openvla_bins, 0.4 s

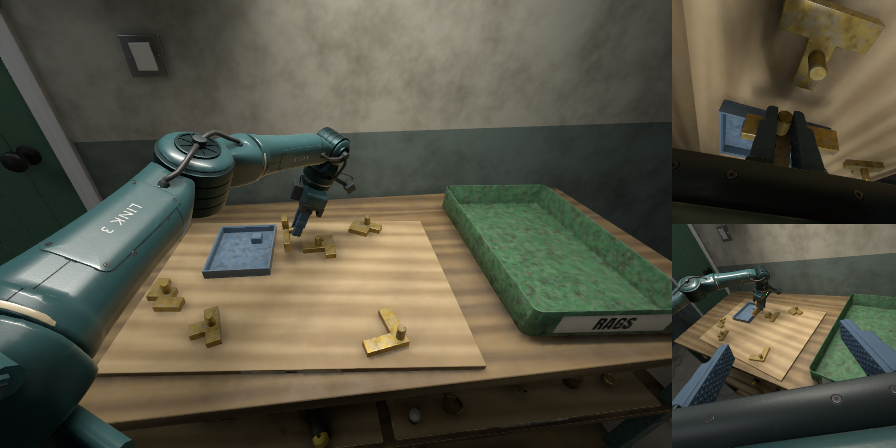R 450 -51 175, -62 -17 77, 77 -32 55, 110. L -91 10 688, -39 80 46, 18 56 -81, 14. Base. Head 23 35. Camera 468, 0 -82 -57

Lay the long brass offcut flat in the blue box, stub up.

128 128 128 128 128 128 255 120 122 124 135 157 88 0 128 128 128 128 128
